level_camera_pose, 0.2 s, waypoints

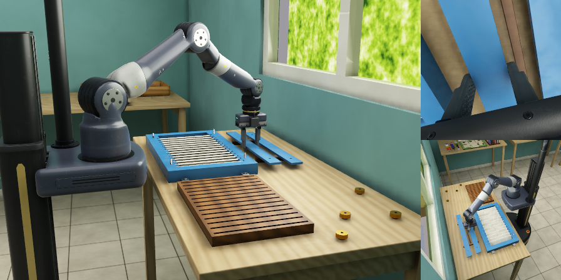R 153 439 1672, 0 100 0, 96 0 27, 43. Base. Camera 448, 0 24 97, 100 0 0
R538610668500600500596500527043 B500500500

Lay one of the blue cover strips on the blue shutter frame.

R535603667501600500596499527034
